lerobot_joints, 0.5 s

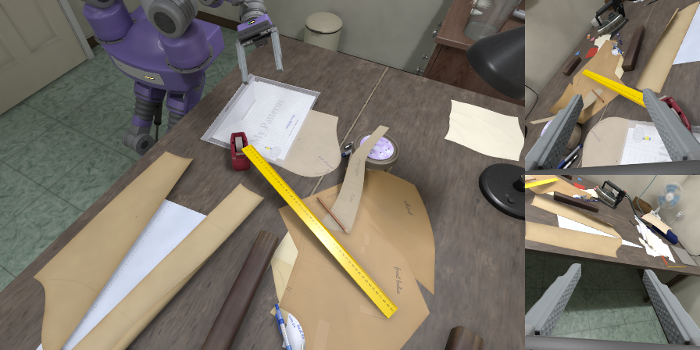R joints 6 -14 110 71 66 65, 390 -13 310, 44 82 -37, 87 -29 40, 80. L joints 99 -7 141 72 64 78, 87 567 228, 72 57 -39, 43 -81 -39, 77. Torso joints 270. Camera 636 888 677, -51 -30 -80, -50 87 -1
{"right_j1.pos": 5.6, "right_j2.pos": -14.1, "right_j3.pos": 109.7, "right_j4.pos": 70.8, "right_j5.pos": 66.0, "right_j6.pos": 64.6, "right_grip.pos": 100, "left_j1.pos": 99.3, "left_j2.pos": -6.6, "left_j3.pos": 141.2, "left_j4.pos": 72.2, "left_j5.pos": 64.2, "left_j6.pos": 78.3, "left_grip.pos": 96, "t1.pos": 269.7}

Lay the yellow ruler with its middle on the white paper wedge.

{"right_j1.pos": 5.5, "right_j2.pos": -14.1, "right_j3.pos": 109.7, "right_j4.pos": 70.8, "right_j5.pos": 65.9, "right_j6.pos": 64.6, "right_grip.pos": 100, "left_j1.pos": 79.6, "left_j2.pos": -2.3, "left_j3.pos": 130.2, "left_j4.pos": 45.1, "left_j5.pos": 45.6, "left_j6.pos": 54.8, "left_grip.pos": 90, "t1.pos": 269.7}
